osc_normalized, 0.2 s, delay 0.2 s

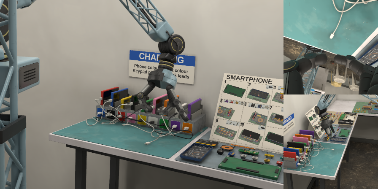R 550 -434 124, -32 17 -93, -9 -98 -15, 14, tips 0 -20 158, 30 125 157, 0 18 160, -30 123 159. Camera -938 -542 495, 97 10 -20, 12 -99 5

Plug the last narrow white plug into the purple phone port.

[-0.026, 0.025, -0.154, -0.114, 0.065, -0.227, 0.81, 0.000, 0.000, 0.000, 0.000, 0.000, 0.000, 0.000, 0.000, 0.000, 0.000, 0.000, 0.000]
